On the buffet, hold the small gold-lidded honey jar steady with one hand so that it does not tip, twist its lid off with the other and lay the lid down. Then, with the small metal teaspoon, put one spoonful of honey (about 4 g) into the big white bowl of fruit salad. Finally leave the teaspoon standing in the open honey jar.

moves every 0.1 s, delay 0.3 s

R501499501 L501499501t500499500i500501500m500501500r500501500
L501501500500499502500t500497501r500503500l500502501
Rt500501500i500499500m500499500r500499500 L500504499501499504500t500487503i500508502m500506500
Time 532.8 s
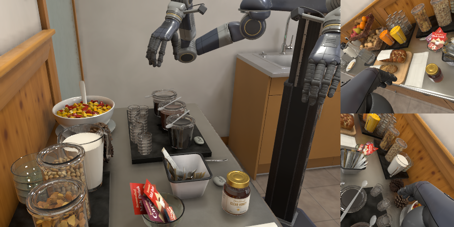C524 R497565502499600501443500418096t515488623i521606624m504606625r487607622l472604602e518571576 L587563415500600500557500582096t515512623i521394624m504394625r487393622l472396602e668552422

R504501496t500509501i500491501m500491500r500491500l500493504e499497500 L498510497503497508500t500499501i500501501m500502500
R507504489500501500500t500507502i500494502m500496500r500493500l500495503e497493501 L497515495504495512500
R512508478500502500500t500520503i500489502m500492500r500492500l500494503e496494494 L496519493504495514500
R518513468500503500500t500505500i500496500e495499482 L495521493505495516500
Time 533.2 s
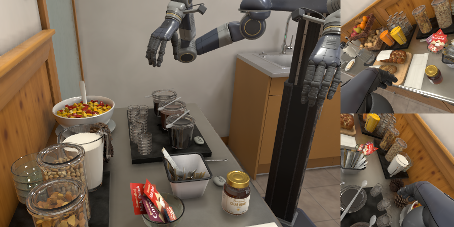C524 R497565502500600501443500418096t515491624i521602625m504604625r487604622l472603603e518570576 L585565415494600502555501583091t515504625i521399626m504398625r488396622l472398603e669556423

R521517460500504500500t500500499i500499499m500495500r500496500l500497501e495501472 L495522492505494517500
R522519456500504500500t500495498i500501499 L495522493505493517500
R523519455499504500500t500511501i500495501m500495500r500499500 L494521493505493517500
R523519456499504500500t499500500i500501500m500499500 L494522494505494516500
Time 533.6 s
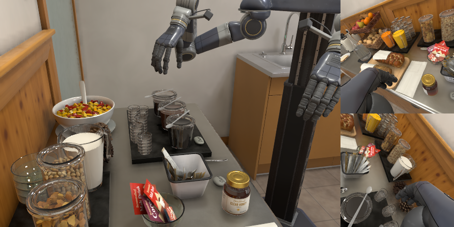C524 R503571488500600501439501421079t515501625i521594626m504596625r488596622l472596606e516569569 L582574412471595509547506588096t515509624i521397625m504397625r487396622l472398603e675571427

R523519456500504500500t500497500i500501500l501498501 L494522494505494516500
R523519456500504500500i500502499e503498461 L494522494505494517500
R523519456500505501500l501499501e505497461 L494523493505493517500
R522517456499505501500l500501500e508498460 L493523494505493516500
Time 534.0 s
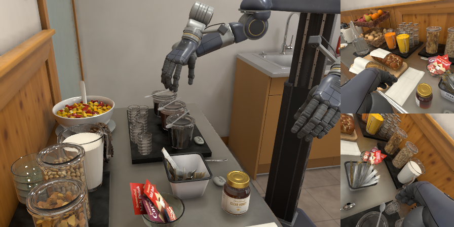C524 R512580468500600501435501424077t515502625i521594626m504594625r488595622l472595607e515570553 L577584409448584513536509593096t515509624i521397625m504397625r487396622l472398603e679587437

R522516457499505500500l500502499e511498459 L493523494505494516500
R522513457500506500500 L493523495504494517500
R522511458500507500500 L493523495504494517500
R521510458499508500500 L493522494505493517500e497517528
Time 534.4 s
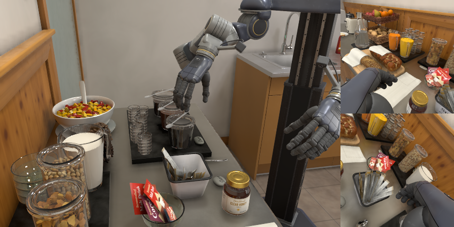C524 R521588448500600500429500430080t515499625i521594625m504594625r488595622l473595607e518569535 L573593405427567513525508596096t515509624i521397625m504397625r487396622l472398603e681601451

R521510458499508501500 L493522494505493517500
R522510458500508501500 L492523495505494516500
R521510459500507500500 L491525495505495515500
R519509461499507500500 L490527496504495513500
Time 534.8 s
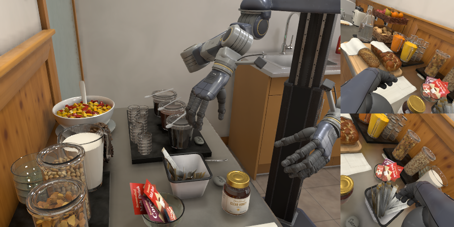C524 R530593428500600501421500438080t515499625i521594625m504594625r488595622l473593608e526566516 L569603402412546510514505599096t515509624i521397625m504397625r487396622l472398603e680609464

R516507469499506500500 L490529498503496509500
R511504479499504500500 L489530500501498505500
R506502490499502500500 L490526500500499503500
R502500498 L492519501
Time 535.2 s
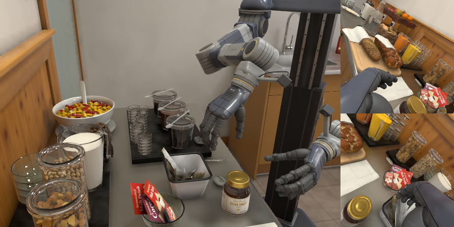C524 R538597411500600501415501447080t515499625i521594625m504594625r488595622l473593608e539562500 L564614400404528506506500600096t515509624i521397625m504397625r487396622l472398603e677612471

L496510502
L499503502
hold
hold
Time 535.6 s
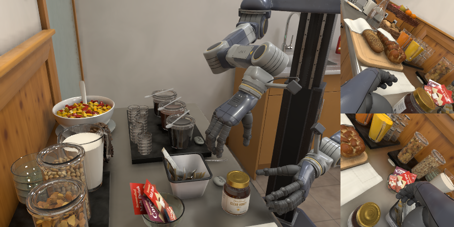C524 R539597408500600500414500448080t515499625i521594625m504594625r488595622l473593608e543561497 L561623400403525505506500600096t515509624i521397625m504397625r487396622l472398603e675612469

hold
R500499501
R500499502
L500498502
hold
R500499502
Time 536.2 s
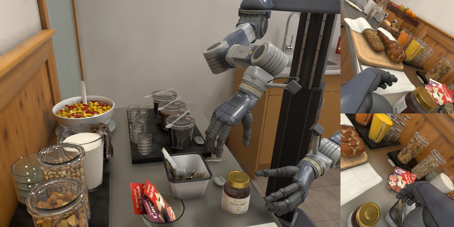C524 R539597408500600500414500448080t515499625i521594625m504594625r488595622l473593608e542561498 L561623400403525505505500600096t515509624i521397625m504397625r487396622l472398603e675612470

hold
Rt500499500m500499500l499501500 Lt500499500i500501500m500501500r500501500l500498499
R501501500500502500500t500501500i500499500r500498500 L497500501t500496501i500503501r500504500l500503502
R502505498500504500500t500510501i500494501m500497500 L491501501t500488503i500507502m500503501
R504510495500506500500t500501500i500499500m500499500 L482502500t500496501i500502501m500501500
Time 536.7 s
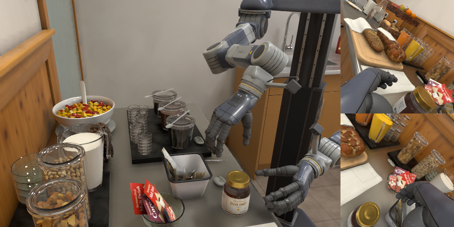C524 R539597408500600500414500448080t515499625i521594625m504594625r488595622l473593608e542561498 L561623400403525505505500600096t515509624i521397625m504397625r487396622l472397603e675612470

R506517492500509500500t500510501i500494501m500496500 L474504499t500490501i500505501m500503500r500504500l500503502
R508520490500512500500t500497499i500501499m500501500 L471506500t500503499i500500499
R508520490500513501500t500503500i500498500m500498500 L473506501t500502499i500501499m500504500
R507516492500510501500t500493499i500503499m500501500 L480504501t500505499i500498499m500501500
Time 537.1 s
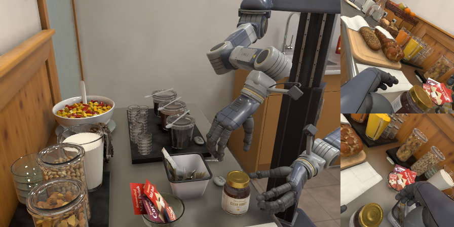C524 R540602405500600500410500457072t515504625i521591626m504592625r488593622l472594607e548561494 L553624400403525505506500600085t515500626i521402627m504399626r488401622l472401605e668611469

R505512496500507500500t500497499m500501500 L488502502t500488501i500504501m500504500
R503506499499504500500t500497499 L494500501t500500499i500501500m500502500
L498500501t500494501i500504501m500502500
Lt500507499i500498499m500499500
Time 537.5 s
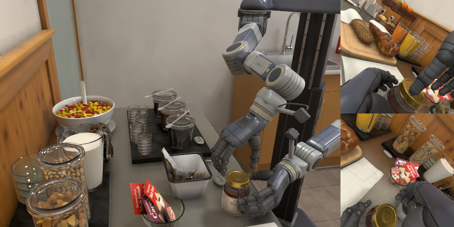C524 R543610401500600501404500471074t515502625i521591625m504591625r488593622l472594607e560559488 L544627400403525505506500600083t515500625i521403626m504402625r488403622l472403606e658610469

hold
Rt500502500i500498500m500499500l500499500 Lt500506499i500496499m500501500r500501500l500498499
R500500501t500504500r500497500l500498501 Lt500494499i500506500m500509500r500509500l501505502
R500502502t500510501i500495501m500497500l500498501 Lt500490500i500511500m500512500r500512500l501507503
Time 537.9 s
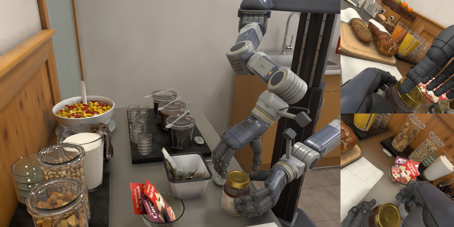C524 R543610401500600500404500472076t515502624i521592625m504592625r488593622l472594607e560559488 L543627401403525505506500600082t515501625i521404626m504403625r488403622l472403606e658610469

R500504502t500503500i500497500m500499500 Lt500490500i500511500m500512500r500512500
R500507502t500498500i500499500m500498500 Lt500490500i500510500m500512500r500512500l500511502
R500508502i500501500m500499500 Lt500502500i500511500m500499500r500499500l500511501
R500509503 L500499502t500501500i500499500m500500499r500500499l500507500
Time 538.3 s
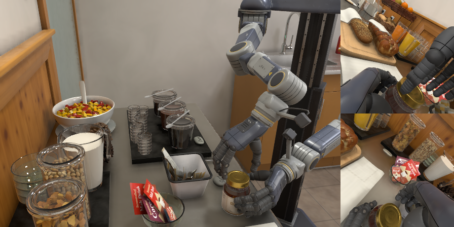C524 R543611400500600500404500472066t515508625i521588626m504590625r488590622l472592608e561560488 L543627400403525505505500600066t515495625i521413626m504414626r488414622l473408608e658610469

R500508502t500499500i500501500 Lt501482500i500504500m500503499r500501500
R501505502 Lt502464495i499512498m500510498r500504500l500499500
R501502502 Lt503456491i499520497m500512498r500506500
Lm500513498
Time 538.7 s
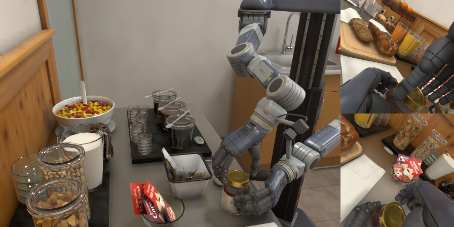C524 R543615400500600500404500472070t515504624i521589626m504589625r488590622l472592608e562561488 L543627401403525505505500600065t515496625i521416626m504415625r487415621l473419609e658610469

Li500523496m500516497r501507500l500502500
hold
Lt501459490
hold
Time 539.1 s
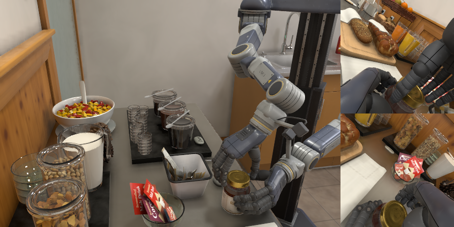C524 R543616400500600500404500472070t515504624i521589625m504589625r488590622l472592608e562561488 L543627401403526505505500600061t516492625i521416625m504415625r487415622l473418609e658610469

hold
R500498503
hold
hold
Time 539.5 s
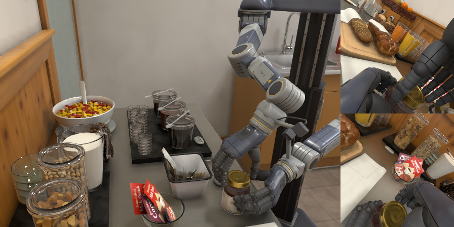C524 R543616400500600500404500472070t515504624i521589625m504589625r488590622l472592608e562561488 L543627401403526505505500600061t516492624i521417625m504416625r488416622l472420609e658610469

hold
Rt500505500i500495500m500495500r500495500l500495501 Lt500459491
Rt500511500i500488500m500488500r500488500l500488501
Rt500511500i500488500m500488500r500488500l500488500
Rt500511500i500488500m500488500r500488500l500490499
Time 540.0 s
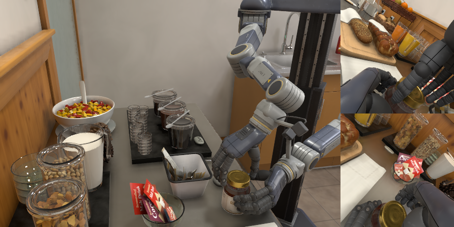C524 R543616401500600500404500472068t515505625i521588625m504588625r488589622l472590609e561562488 L543627401403526505505500600061t516492624i521417625m504416625r488416622l472420609e658610469

Rt500499500i500499500m500498500r500495500l500497500
Rt501516498i500492499m500497499
Rt502533493i499485497m500494497
Rt503543488i499479496m500490497
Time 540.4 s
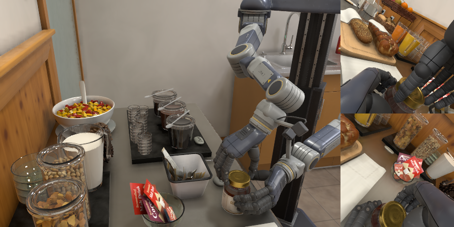C524 R543616401500600500404500472054t515510625i521580626m504578626r488575622l472576609e561562488 L543627401403526505505500600061t516492624i521417625m504416625r488416622l472420609e658610469

R500499502500499500500t503540489i499478496
R500499502500493500500t503541488i500474495m501485497r500497500l500497500
R500499502500485500500 L500499502500500500500
R499499502500478500500i500473494
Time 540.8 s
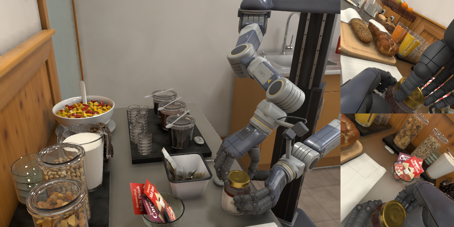C524 R543616401500600500404500472051t515514624i521581626m503579625r488575622l472577610e561562488 L543627400403526505505500600061t516492624i521417625m504416625r488416622l472420609e657610469

R499499501500471500500t499541487e470511518
R500499501499464500500t495541487m501488497 Lt498458491m501515498r500507499
R501499501499459499500t490541487
R501498500499459499500t488541487m502489497
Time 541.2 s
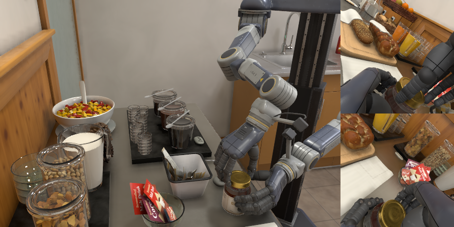C524 R543616401500600501417500444050t525514624i521581626m503576625r488572622l472574610e551566494 L543627400403526504504500600061t517492625i521416625m504416625r488416622l472420609e657611470

R501498500499460500500e482504515
R501498501499461500500
R500498501500462500500t504539488m501484495
R499497501500462500500 L501499501
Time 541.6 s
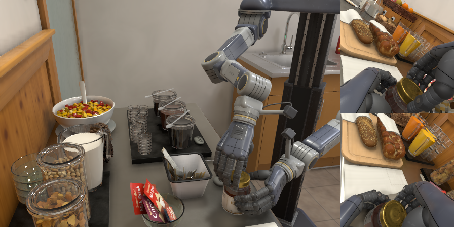C524 R543616401500600500462500407051t511515624i522581626m504580626r488572622l472574610e540571503 L543627401404526504505500600061t515493625i521417625m504416625r487416621l472420609e657611470

R499497501499463500500t508539488
R500498501499467500500
R501497501500473500500t504529494i498481497m500488497
R502497502500484500500t499509499i499494500m500497500
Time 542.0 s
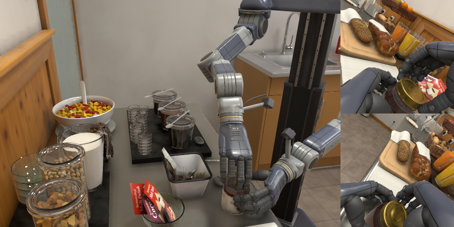C524 R543616401500600500518500402050t511515624i523581626m504580626r488572622l472574610e540570504 L543627400404526505505500600061t515493625i521417625m504416625r487416621l472420609e657610469

Rt498499500i500501500m500501500r500501500l500501500
Rt498498500i501502500m500502500r500503500l500503500
Rt498498500i501503500m500503500r500504500l500504500
R500499502t499496499i500504500m500504500r500506500l500506500
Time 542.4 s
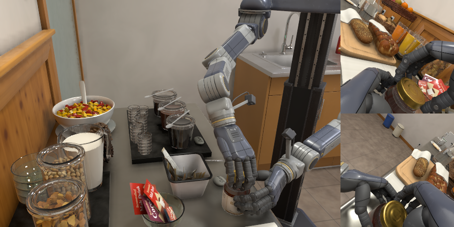C524 R543616401500600500542500409054t512513624i522582626m504581626r488572622l472574610e543566500 L543627400404526505505500600061t515493625i521417625m504416625r487416621l472420609e657610470

Rt502489499i499509499m500509499r500514500l501511500
Rt504493500i499505500m500505500r500513500
Rt504497501i499501500m500502500
Rl500503499
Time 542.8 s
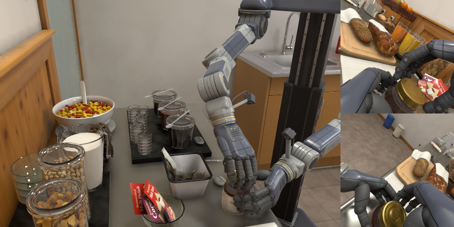C524 R543616401500600500542500409065t511507624i522588626m504586626r488580622l472583610e543566499 L543627401404526505505500600061t515493625i521417625m504416625r487416621l472420609e657610469

R501499502500503500500i499498500
R501499502500515500500t501501500
R501500502500527500500l500501500
R501500502500535500500e497517511
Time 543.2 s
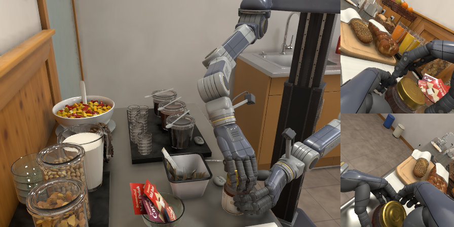C524 R543616401500600500541500409070t514504625i521589626m504588626r488589622l473589609e542567500 L543627401404526505505500600061t515493625i521417625m504416625r487416621l472420609e657610469

R501499502500540500500e505517505
R502499501500542500500
R502499500500543500500
R501499500501543500500
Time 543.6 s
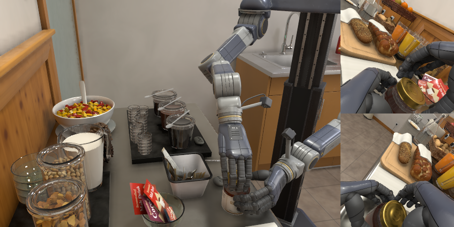C524 R543616401500600500492500400069t515505624i521588626m504588626r488589622l473590609e541574505 L543627401404526505505500600061t515493625i521417625m504416625r487416621l472420609e657610469

R501499501501542500500
R501500502501542501500
R501499501501541501500
R501499501500536500500
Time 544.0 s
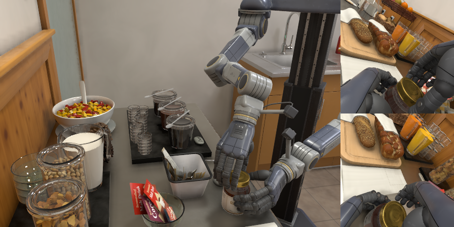C524 R543616401501600500434500425069t515505624i521588626m504588626r488589622l473590609e547573499 L543627401404526505505500600061t515493625i521417625m504416625r487416621l472420609e657610469

R501499502500528500500 Lt501458490i499521497m500515497r501507500
R501500503500515500500
hold
hold
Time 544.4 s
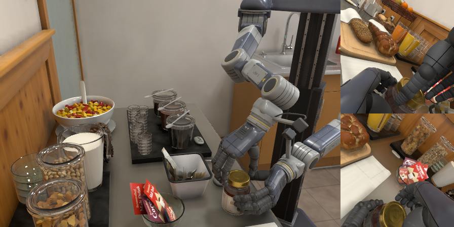C524 R543615401500600500405500469069t515505624i521588626m504588626r488589622l473590609e561565489 L543627400404526505505500600061t515493625i521417625m504416625r487416621l472420609e657610469

Rt500505500i500496500m500495500r500495500l500495500
Rt500512500i500489500m500488500r500488500l500489500
Rt500512500i500489500m500488500r500488500l500489500
Rt500511500i500488500m500487500r500488500l500489500
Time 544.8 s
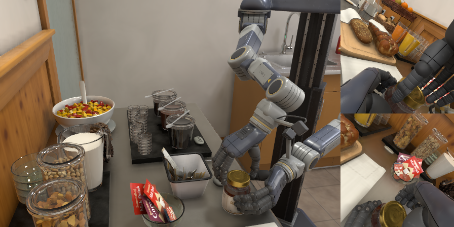C524 R543616401500600500404500472067t515506624i521587626m504587626r488588622l473589609e563564488 L543627401404526505505500600061t515493624i521417625m504416625r488415621l472420609e657610469

Rt500507500i500496500m500498499r500497500l500498500
Rt501524496i500489498m500495497
Rt503540489i499482496m500491496l500502500
Rt503542488i499479496m501489497
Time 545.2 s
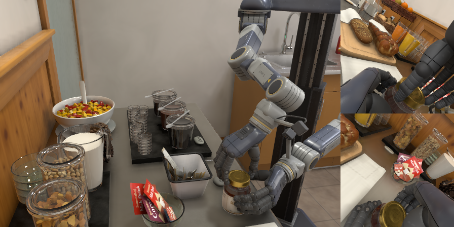C524 R543615401500600500404500472053t515511625i521580626m504578627r488574622l473575609e563564488 L543627401404526505505500600061t515493624i521417625m504416625r488415621l472420609e658610469

R500498501500497501500t503541487i499475495m501485497r500497500l500498500
R499498501500485501500i499474495l500497500
R499498501500473500500e468516518
R499498502500464499500
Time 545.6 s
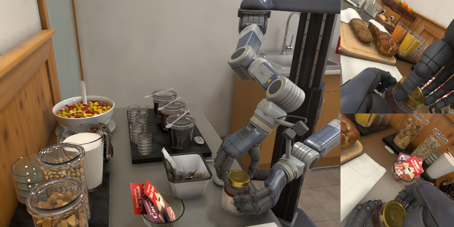C524 R543616401500600500404500471051t515515624i521582625m504580625r488575622l473577609e562564489 L543627400404526505505500600061t515492624i521417625m504416625r488415621l472420609e657610469

R499498502499459500500
R500498502499458500500
R500498501499457500500
R501498500499457499500e483502513
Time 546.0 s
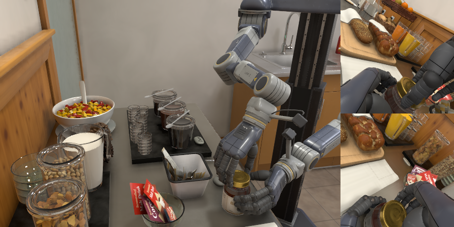C524 R543616401500600500430500429051t516515624i521582625m504579626r488573622l473575609e549572498 L543627400404526505505500600061t515492624i521417625m504416625r488415621l472420609e657610469

R501497500499458499500
R500497501499459500500
R500498501499460500500
R501498501499464500500 Lt502458491m501515497l499501500
